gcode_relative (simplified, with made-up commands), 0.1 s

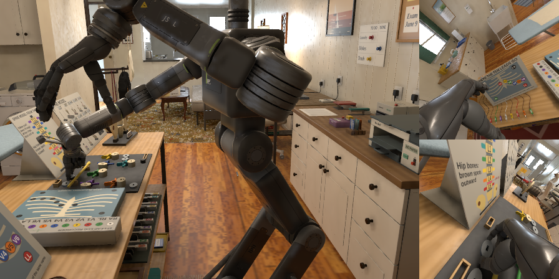R 535 -389 785, 14 -2 -99, -14 -99 0, 23, tips 15 19 124, 15 72 125, 6 44 70, -10 40 62, -21 40 56. L 421 351 1176, -1 3 -100, -100 0 1, 96, tips 15 12 123, 21 -106 124, 4 -106 125, -13 -107 122, -28 -104 102. Base. Camera 379 1037 1297, -28 -92 -27, -95 30 -2

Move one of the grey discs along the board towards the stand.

T1 G91 G1 X-1.5 Y-4.5 Z9.1 A0.0 B0.0 C-0.7 S8.1
T1 M100 (index) 0.2 -1.0 0.0
T1 M100 (middle) 0.0 0.2 -1.7
T1 M100 (ring) 0.0 0.0 -1.3
